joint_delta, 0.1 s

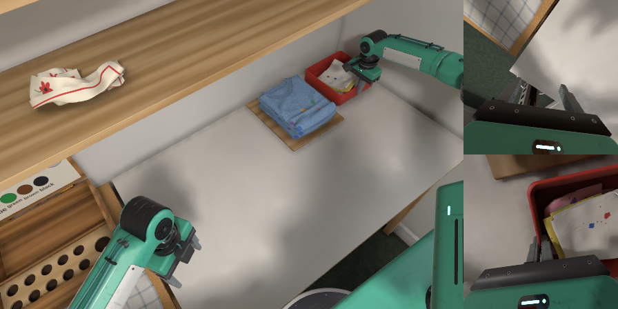R joints 93 53 -112 55 104 -75 87, 689 -580 39, 0 0 -100, 100 4 0, 5. L joints 91 69 -75 129 111 -101 -84, 397 291 216, -15 -9 -98, 54 -84 0, 81. Torso joints 550. Base. Camera 134 279 938, 52 -26 -81, -53 -84 -7

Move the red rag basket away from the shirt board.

R498500502497504500496495 B500500500
